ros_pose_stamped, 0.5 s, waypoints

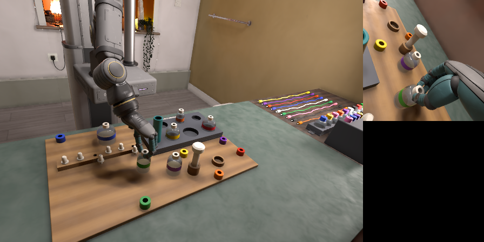R 546 -77 815, 0 0 -100, 93 36 0, 11, tips 13 29 104, 17 54 105, 3 51 105. Base. Camera 919 -292 1177, -64 57 -51, 60 79 13
pose: {position: {x: 0.5464, y: -0.0769, z: 0.8145}, orientation: {x: -0.567, y: -0.824, z: 0.000, w: 0.001}}
gripper: {position: 0.0110}
thumb: {thumb_x: 0.0131, thumb_y: 0.0286, thumb_z: 0.1040}
index: {index_x: 0.0171, index_y: 0.0536, index_z: 0.1053}
middle: {middle_x: 0.0035, middle_y: 0.0508, middle_z: 0.1049}
base: {forward: 0.0000, left: 0.0000, turn_left: 0.000}

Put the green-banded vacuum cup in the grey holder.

pose: {position: {x: 0.5372, y: -0.0243, z: 0.8813}, orientation: {x: -0.519, y: -0.855, z: -0.001, w: 0.000}}
gripper: {position: 0.0000}
thumb: {thumb_x: 0.0148, thumb_y: 0.0456, thumb_z: 0.0975}
index: {index_x: 0.0170, index_y: 0.0410, index_z: 0.1009}
middle: {middle_x: 0.0037, middle_y: 0.0461, middle_z: 0.1029}
base: {forward: 0.0000, left: -0.0002, turn_left: 0.000}
